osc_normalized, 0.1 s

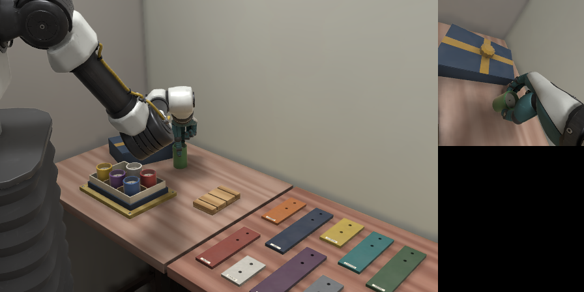R 480 -469 63, 0 0 -100, 99 -15 0, 41, tips 15 18 125, 24 73 125, 6 74 126, -10 40 66, -22 39 60. Base. Camera -1008 -323 758, 89 -16 -42, -18 -98 0

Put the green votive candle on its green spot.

[0.000, 0.000, 0.000, 0.000, 0.000, 0.000, 0.46, 0.006, 0.038, -0.006, 0.000, 0.000, 0.000, 0.000, -0.023, -0.005, 0.000, 0.000, 0.000, 0.000, 0.000, 0.000, 0.000, 0.000, 0.000]
